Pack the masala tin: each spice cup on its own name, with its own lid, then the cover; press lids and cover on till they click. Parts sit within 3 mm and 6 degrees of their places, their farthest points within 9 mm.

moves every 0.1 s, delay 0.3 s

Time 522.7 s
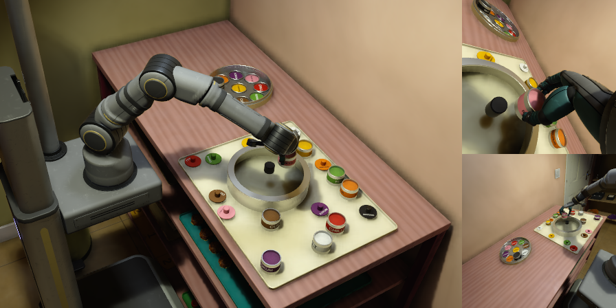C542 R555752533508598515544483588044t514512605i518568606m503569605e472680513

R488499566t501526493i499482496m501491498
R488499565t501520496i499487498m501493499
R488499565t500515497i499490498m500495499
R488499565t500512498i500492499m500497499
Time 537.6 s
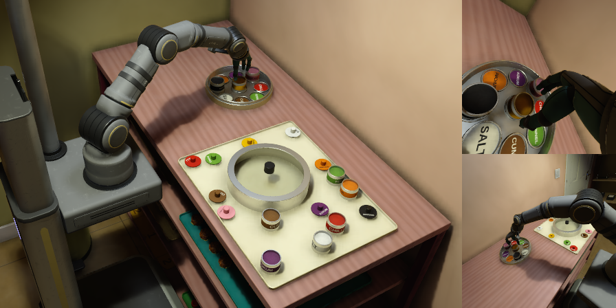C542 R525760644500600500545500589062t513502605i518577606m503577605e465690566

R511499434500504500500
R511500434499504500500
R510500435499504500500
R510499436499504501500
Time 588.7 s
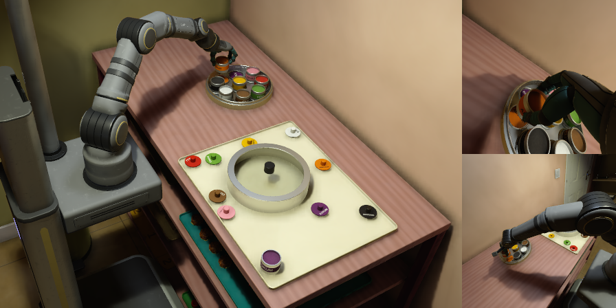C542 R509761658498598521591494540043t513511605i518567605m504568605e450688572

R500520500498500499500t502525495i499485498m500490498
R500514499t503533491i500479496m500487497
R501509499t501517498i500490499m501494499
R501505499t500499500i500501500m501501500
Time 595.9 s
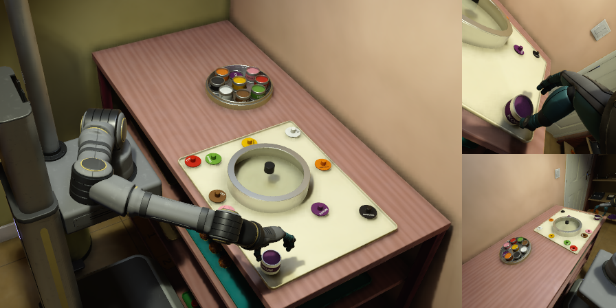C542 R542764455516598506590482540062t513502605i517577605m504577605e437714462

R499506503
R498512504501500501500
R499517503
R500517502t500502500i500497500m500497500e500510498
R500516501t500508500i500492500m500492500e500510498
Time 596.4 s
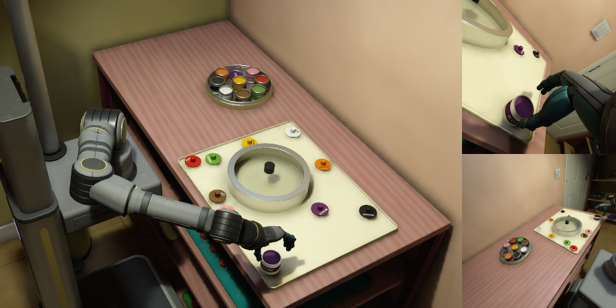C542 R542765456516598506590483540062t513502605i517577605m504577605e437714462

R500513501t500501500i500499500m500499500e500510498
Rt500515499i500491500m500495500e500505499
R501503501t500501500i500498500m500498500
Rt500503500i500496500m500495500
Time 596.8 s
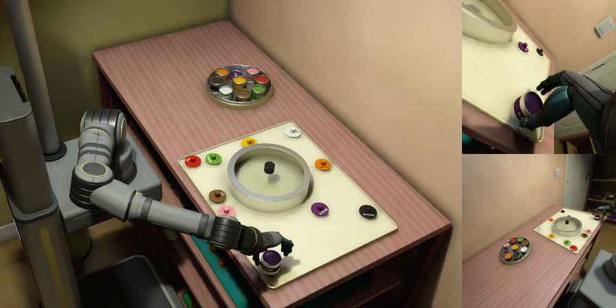C542 R541771456516598507590483539056t513504605i517573605m504573605e437718461

Rt500508499i500494499
Rt502532492i500480497m500490498
Rt505549479i500468491m500484496
Rt506551474i499465488m500482494
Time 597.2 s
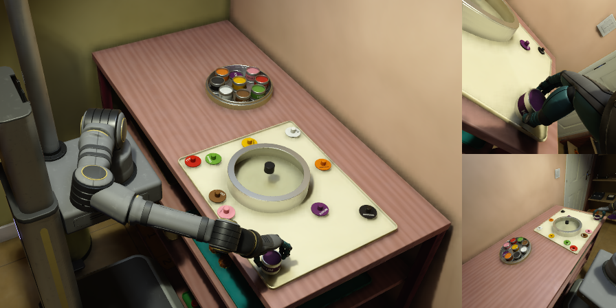C542 R541773456516599507590483540048t513509605i517570605m504570605e437719461

Rt506547478i498467489m500481494
Rt506540484i495472492m500484496
R501498501t507532489i493479494m502485497
R500491501t506525494i497484497m502488498
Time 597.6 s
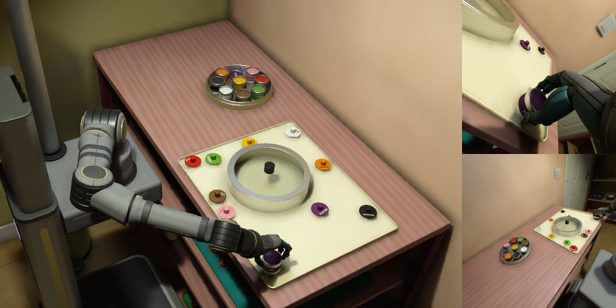C542 R541773456516599507590483540041t512514604i522566605m504569605e437719461

R500480502t504517497i496489498m502491499
R499466508500498500500t502509499i497494499m502495499
R498456516500496500500t500508499i498497499m502496499
R497455531500495500500t499507500i499498500m501497500
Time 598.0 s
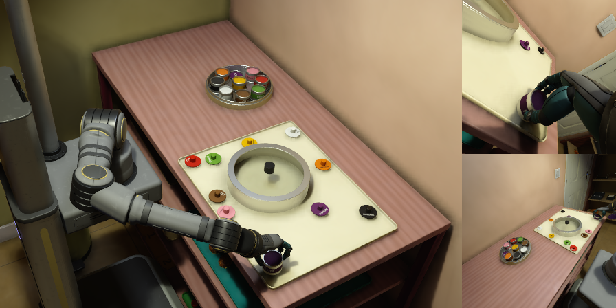C542 R541772456516599507590483540041t513514604i520565605m502569605e437718461

R495461546500494500500t499506499i500499500
R493472557500493500500t499508499i500498500
R492482563500492500500t500513498i500494499m500494499e493482507
R492491566500492500500t500520496i500489498m501491498e496485506
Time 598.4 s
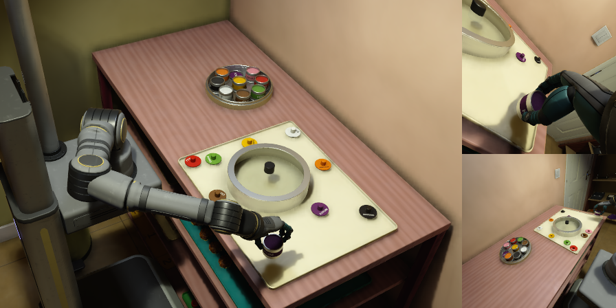C542 R541758461515598508589483543043t514511605i517566605m504568605e436711463

R492496567500492500500t501525494i500486497m501489497e500487506
R492499567500492500500t501523495i500488498m501490498e503484508
R492500567501492500500t500519497i499490499m500493499e507484509
R492500567501492500500t500515498i499493500m500494499e511484510
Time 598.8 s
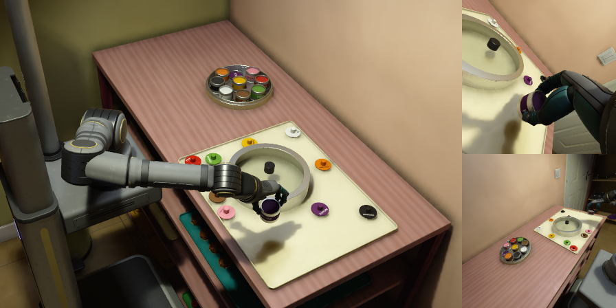C542 R539750483515599508585483551042t514512605i517566605m504569606e433703466

R491500567501492501500t500511499i499495500m500495499
R491500566500492501500t500508499i500496500m500496499
R491500567500492500500t499507499i500498500
R492500567500492500500t499506499m500497499
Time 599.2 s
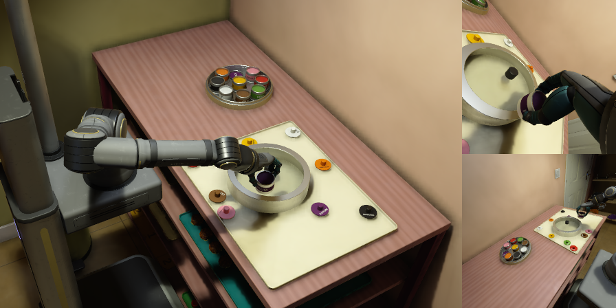C542 R537750507514598510579483559042t513513605i517566605m504569606e435697469

R492500567500492500500m500496499
R492500566500492500500t500510499i500495499m500494499
R492499566501492500500t501517498i500491499m500492499
R492499566501492500500t501522495i500488498m500490498
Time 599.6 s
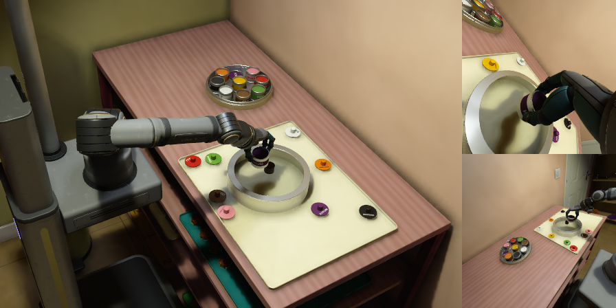C542 R534750532513599511573483566043t513512605i517566606m504569605e442690475

R491499566501492500500t501521496i500490498m501491498
R491500566500492500500t501516497i499493499m501493499
R492500566500492500500t500511498i499495499m501495499
R492499567500492500500t500509499i499497500m500496499
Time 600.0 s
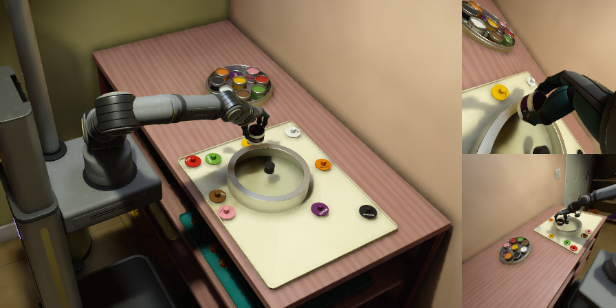C542 R532750556511599513566483573041t513513605i518565605m503568605e452683485

R492499567501493500500t500507499i500498500
R491499567501493499500t500506499i500498500
R491499566501492499500t500509499i500496499m500494499
R491499566500492499500t500512498i500494499m500493499
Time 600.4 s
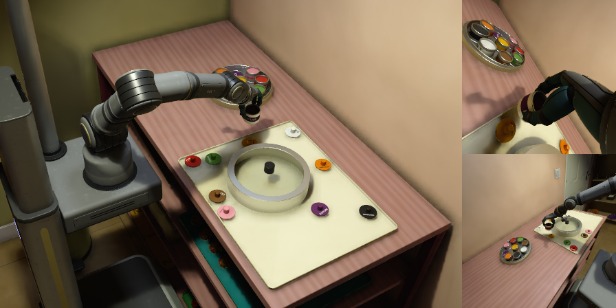C542 R530750580510599513559484579042t513513605i517565605m504569605e462678499

R491499566500492500500t501517498i500492499m500492499e522511543
R491499566500492500500
R492500566500492500500t500515498
R492500566501492500500t500512498i499495500m501494499
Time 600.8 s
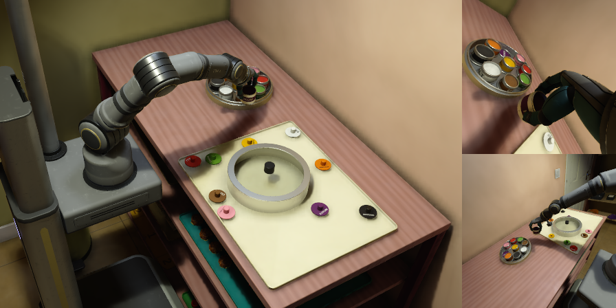C542 R528750604509599515551483584042t513512604i517565605m504569605e470678515

R492501566501492500500t500509499i499497500m501495499
R492503566501493500500t500506499i500498500m500496499
R492507565500493499500t500505499
R492514562500493499500t500504499i500499499m500497499
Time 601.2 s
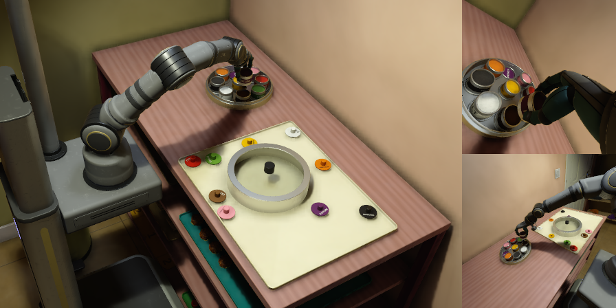C542 R525750628507599515542483589041t513513605i518565605m504569606e479684531

R493520557500493500500t500507499i500498499m500495499
R495524545501494500500t500511499i500495500m500494499
R497523532501496500500t501518497i500491499m500492498
R499516517t501522495i499488498m500490498
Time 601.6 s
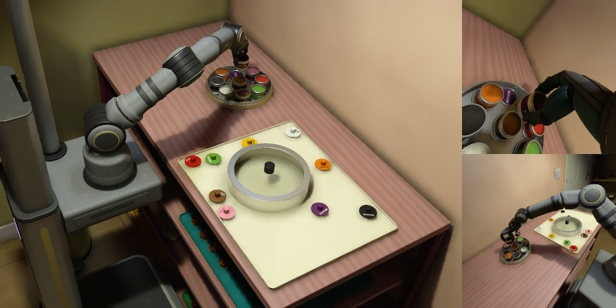C542 R523752652506599516534483593043t513512604i518566605m504569605e483696549

Rt501519496i499491498m501491498
Rt500514498i499494499m501493499
Rt500510499i500496500m501495500
Rt500508499i500497500
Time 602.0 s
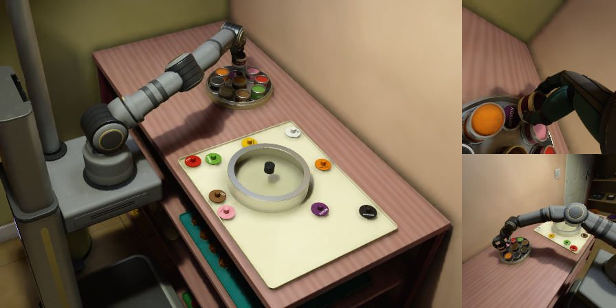C542 R521760666504599516528483594040t513513604i518564605m503568605e482709562

Rt499506499i500498500m500496499
Rt499505500i500499500
R500499498t499504500m500497499
R500499497t500506500m500496500
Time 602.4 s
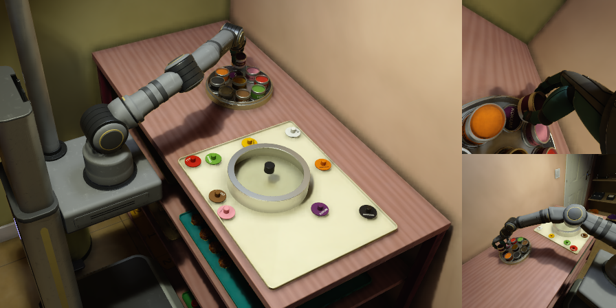C542 R522761666505599517528483594041t513513604i517565605m504569606e482710562

Rt501510498i500496499m500494499
Rt501515498i500493499m500493499
hold
Rt500512498i500495499
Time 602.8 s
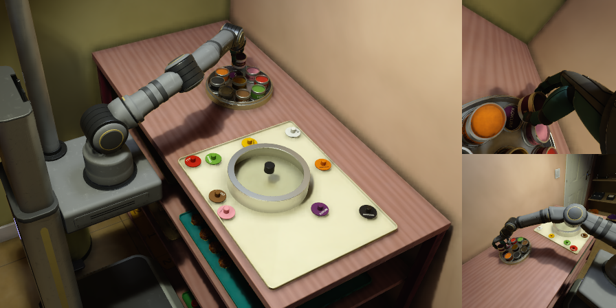C542 R522761666505598517528483594042t512512605i517565605m504569605e482709562

Rt500509499i499497500m500495499
R499502500498498499500t500506499i499499500m500496499
R496509500496496497500t500504499
R495515501494494495500i500499500m500497499
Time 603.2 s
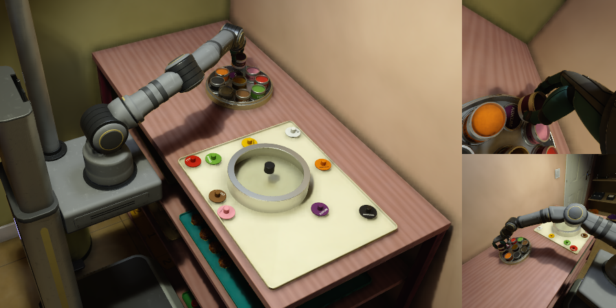C542 R522761666505599517528483594041t513513605i518565605m504569606e482709561

R497518500493493494500t500506499m501495499
R499519500494494495500t500511499i500496500m501494499
R500519500t500516498i500492499m500492499
R500517499
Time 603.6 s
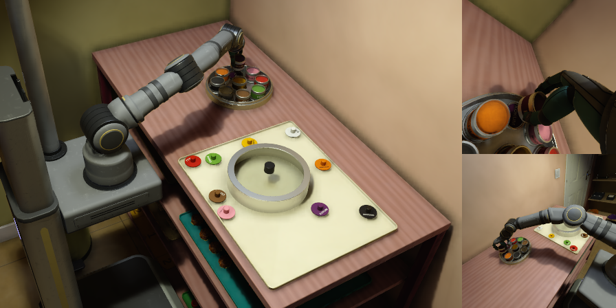C542 R521764666507599513524486596042t513512604i517565605m503569605e482711563

R500513499t500513498i500494499m500494499
R500509499t500506499i500497499m500497499
R501506499t499500500i500501500m501500500
R502505499t500499500m500501500
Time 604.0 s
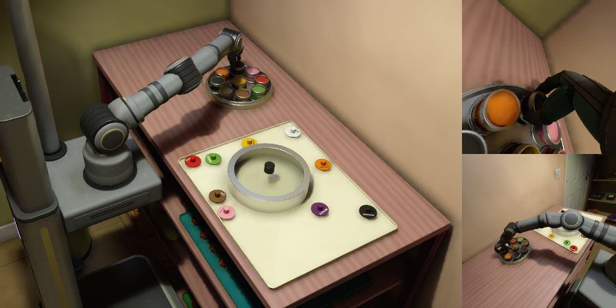C542 R520771666510599508518491598040t513514604i517564605m503569605e481714566

Rt499499500i500503500m500502500
Rt499499500i500504501m500503500
R501502500t499499500i500505501m500504500
Rt499494500i500511500m500508500
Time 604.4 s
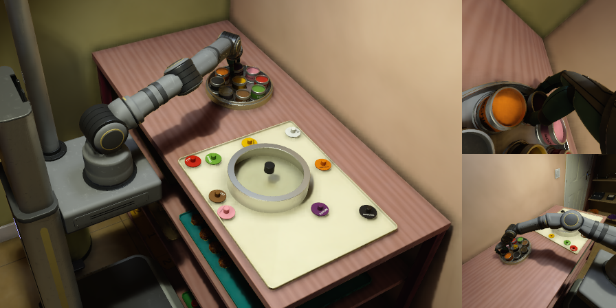C542 R520773666511599508518490598043t514511605i518564605m504569605e481715566

Rt499493500i500513500m500509500
Rt500495500i500514499m500509500
Rt500499500i500514499m500508500
Ri500513499m499507500
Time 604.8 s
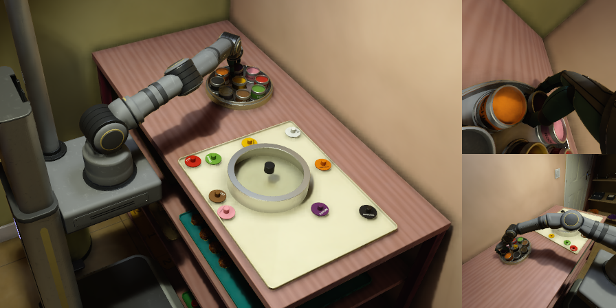C542 R520773666511599508518490598048t513508605i518566605m504572605e482715565

R499501502500500500500i501512499
Ri501512499
R499497502i501513499
R499490502m500505501
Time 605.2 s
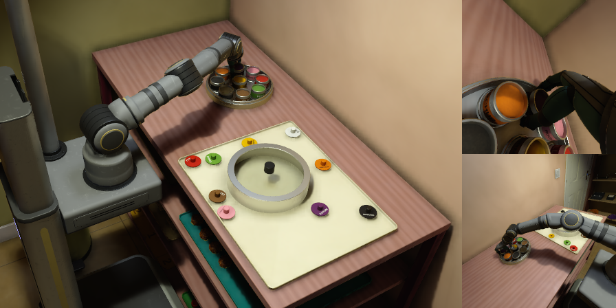C542 R521773665511599508518490598057t513504605i517571605m504577605e482715565

R498482500500502500500i502513498
R497476495500505500500i502512498e500481492
R496477483500510500500t500506500i500491501m500493500
R494483471500516501500t500511500i499484502m500489500
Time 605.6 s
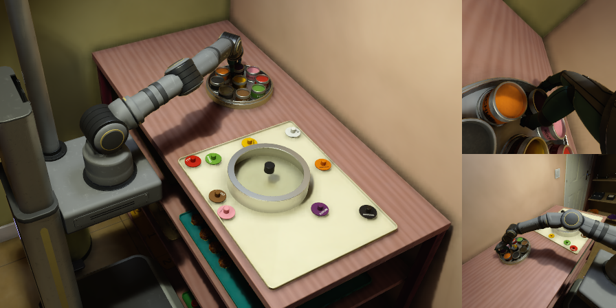C542 R521772665511599508518490598060t513504605i517574606m503580605e482714565

R491491463500521501500t500511500i499485501m500489500
R491496459500523501500t500509500i500489500m500488500
R491497458500524501500t500502500i500490500m500488500
R492498458500524502500t500502500i500495500m500494500
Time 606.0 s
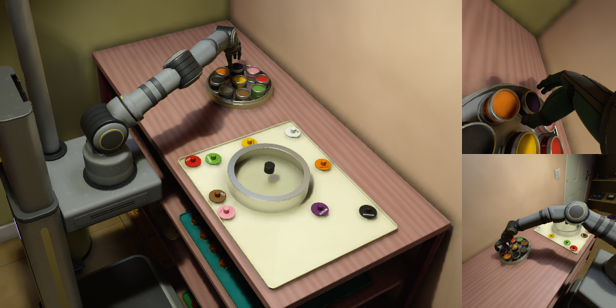C542 R519765661512599507529490595054t513509605i518575606m503576606e481704560

R491498458500524502500t500499500i500499500m500499500
R491499458500523501500t501516496i500490497m500495498
R491499459500524501500t500502500i500497500m500497500
R491500459500524501500t501512497i500491498m500494498
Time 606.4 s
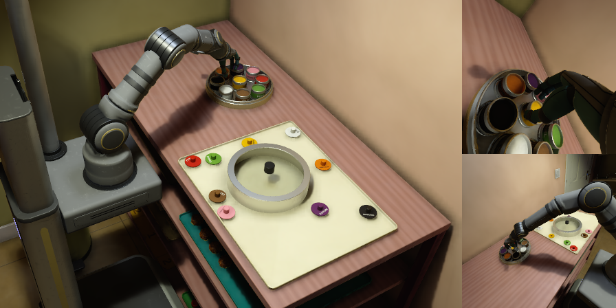C542 R515764646512599504555490583033t513516605i518562606m503562606e469685556

R491500459500524501500t500495501i500503501m500500501
R491500459500523500500
R491500460500523500500m500502501
R491500460500523500500
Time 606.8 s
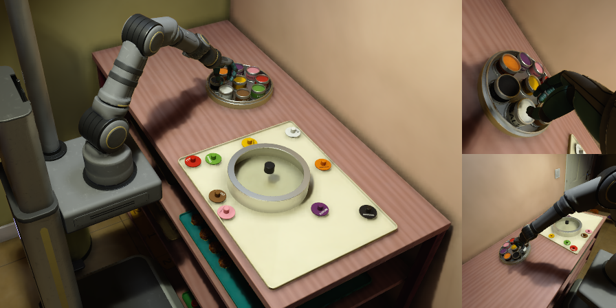C542 R511763631512599501577490563021t513524604i518557605m503559605e456676554

R491500460501524501500
R491500459501524501500
R491500459500523501500
R491501459500523500500
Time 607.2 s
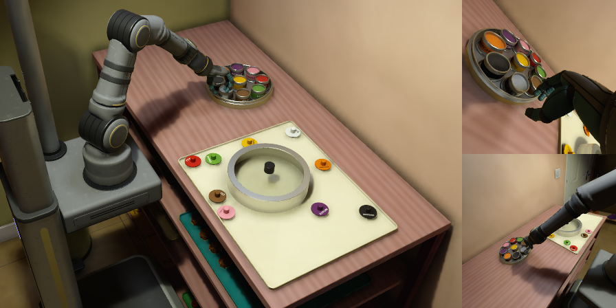C542 R507763617512599499592490538027t513520604i518560605m503560606e448672550

R492501460500523500500
R492500460500523500500
R492500459500523500500
R491500459500524500500
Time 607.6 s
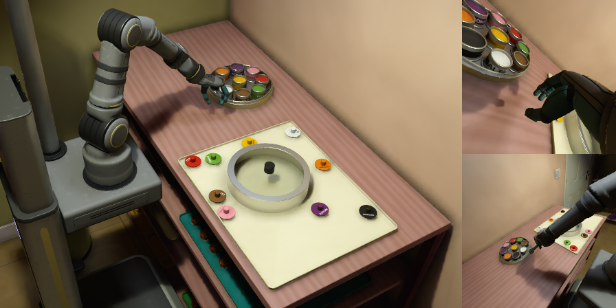C542 R503763602511599497599490510028t513519604i518560605m503560606e444669545

R491500459500524500500
R492500460500523500500
R492500459500523500500
R492501459501523500500
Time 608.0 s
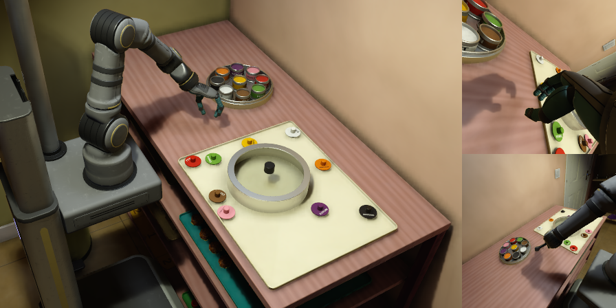C542 R500763587510599495598489481028t513519604i518560605m503560606e441667541

R492502460501523500500
R492504460500523500500
R492506460500523500500
R492508460500523500500
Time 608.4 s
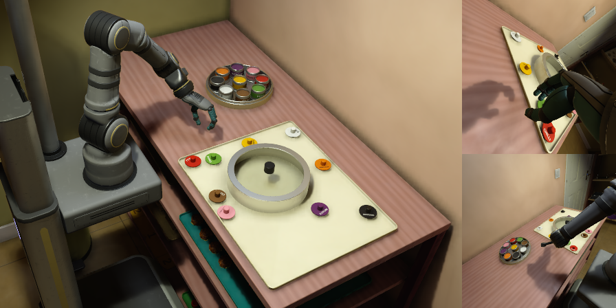C542 R496763573508599494588490454028t513519604i518560605m503560606e438666536

R492510462500522500500
R493512466500521500500
R495510475500515500500
R498505487500508500500
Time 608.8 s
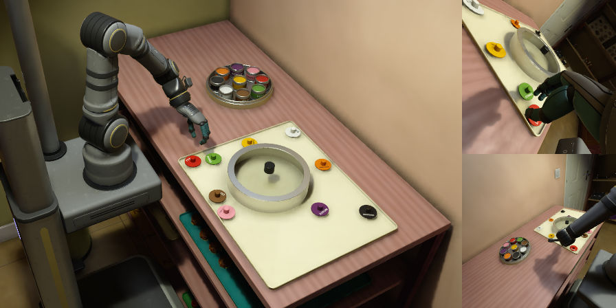C542 R492765559507599493571490430028t513519604i518560605m503560606e437665533

hold
hold
R501500500
hold
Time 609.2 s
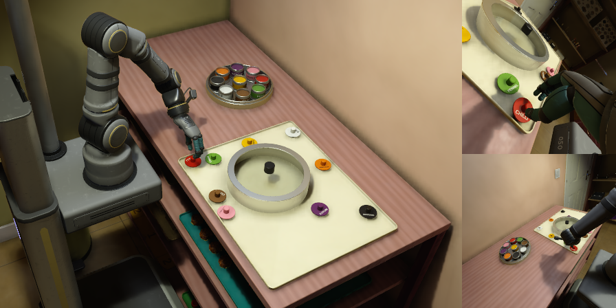C542 R489769549505600492556490417028t513519604i518560605m503560606e438665533

hold
hold
R501501501
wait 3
R501501499
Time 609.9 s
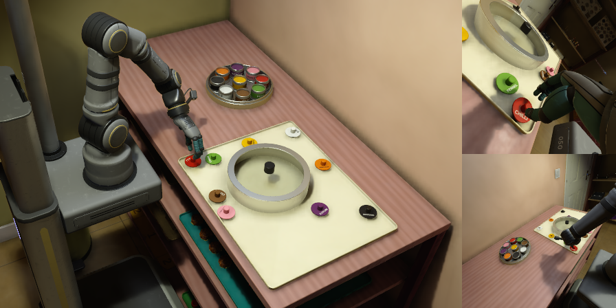C542 R489769549505599491555490417028t513519604i518560605m503560606e438665534

R501508499
R501515498499501500500t500503500i500497500m500497500
R501516499t500505500i500495500m500494500
R501513499i500495500
R501508500t500504500i500495500m500494500
